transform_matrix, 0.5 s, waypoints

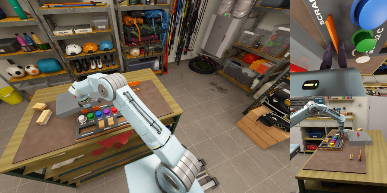R 599 362 58, 0 0 -100, -100 0 0, 15. Base. Camera 16 157 672, 66 -24 -71, -35 -94 0
matrix: -0.002 -1.000 0.003 0.599 -1.000 0.002 0.001 0.362 -0.001 -0.003 -1.000 0.058; gripper: 0.015
base: 0.000 0.000 0.000

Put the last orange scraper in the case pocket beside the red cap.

matrix: -0.004 -1.000 -0.007 0.597 -1.000 0.004 0.005 0.358 -0.005 0.007 -1.000 0.083
